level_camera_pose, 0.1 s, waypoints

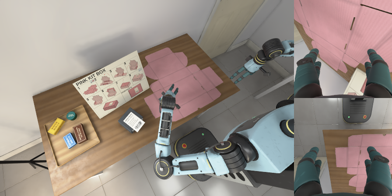R 597 685 471, 0 100 0, -88 0 -48, 112, tips 19 -66 131, 19 66 131, -19 66 131, -19 -66 131. L 155 808 397, 17 78 61, -64 55 -53, 112, tips 19 66 131, 19 -66 131, -19 -66 131, -19 66 131. Base. Camera 898, 1 91 42, 100 -1 0
R649671368500600500412500452112t500500500i500500500m500500500r500500500 L539702349517578561436555447112t500500500i500500500m500500500r500500500 B500500500

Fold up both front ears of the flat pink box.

L538700329529588537428545448112
